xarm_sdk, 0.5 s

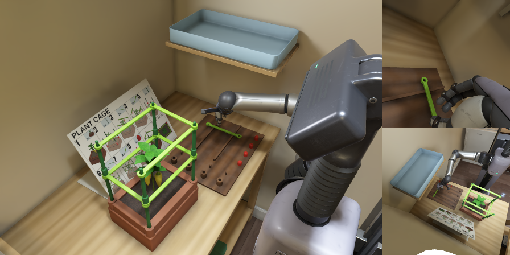R 469 -478 890, 1 -1 -100, 51 -86 1, 16, tips 13 25 104, 20 54 106, 5 53 105, -8 33 56. Base. Camera 87 392 1657, 39 -65 -65, -85 -52 1
arm.set_servo_cartesian([469.2, -478.2, 890.3, 179.3, -0.2, 30.4])
arm.set_gripper_position(166)
arm.move_thumb(12.6, 25.3, 104.1)
arm.move_index(20.0, 54.2, 105.7)
arm.move_middle(5.2, 53.2, 105.1)
arm.move_ring(-7.9, 33.3, 55.8)
base.move(0.0, 0.0, 0.0)

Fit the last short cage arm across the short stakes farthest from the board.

arm.set_servo_cartesian([474.7, -545.3, 836.0, 179.7, -0.2, 5.8])
arm.set_gripper_position(167)
arm.move_thumb(12.8, 25.8, 104.1)
arm.move_index(19.5, 53.6, 105.7)
arm.move_middle(5.3, 53.1, 105.1)
arm.move_ring(-7.9, 33.3, 55.9)
